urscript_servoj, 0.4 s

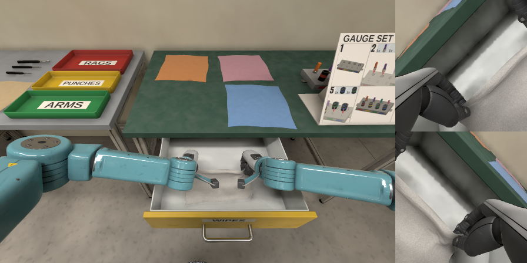R joints 62 48 -90 116 15 -67 82, 466 -175 745, 2 0 -100, 100 6 2, 0, tips 15 45 122, 22 55 126, 4 52 123. L joints 73 18 -103 102 20 -79 97, 467 20 744, 2 0 -100, -100 5 -2, 0, tips 14 -42 123, 16 -56 125, 4 -55 124. Torso joints 258. Base. Head 0 49. Camera 166 0 1310, 66 0 -75, 0 -100 0
servoj([1.0749, 0.8319, -1.5708, 2.0219, 0.2639, -1.1682, 1.4285]) # right
rq_move(255) # right
set_thumb([0.015, 0.045, 0.122]) # right
set_index([0.022, 0.055, 0.126]) # right
set_middle([0.004, 0.052, 0.123]) # right
servoj([1.2708, 0.3127, -1.7991, 1.7880, 0.3570, -1.3731, 1.6981]) # left
rq_move(255) # left
set_thumb([0.014, -0.042, 0.123]) # left
set_index([0.016, -0.056, 0.125]) # left
set_middle([0.004, -0.055, 0.124]) # left
set_torso([0.258])
set_base([0.000, 0.000, 0.0000])
set_head([0.0011, 0.8511])

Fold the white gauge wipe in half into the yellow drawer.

servoj([1.0750, 0.7869, -1.5863, 1.8960, 0.2313, -1.0802, 1.4366]) # right
set_thumb([0.018, 0.067, 0.111]) # right
set_index([0.020, 0.036, 0.117]) # right
set_middle([0.004, 0.046, 0.121]) # right
servoj([1.2491, 0.2938, -1.8022, 1.6713, 0.3157, -1.2841, 1.6813]) # left
set_thumb([0.018, -0.065, 0.113]) # left
set_index([0.019, -0.038, 0.117]) # left
set_middle([0.005, -0.047, 0.121]) # left
set_base([0.000, 0.000, -0.0002])
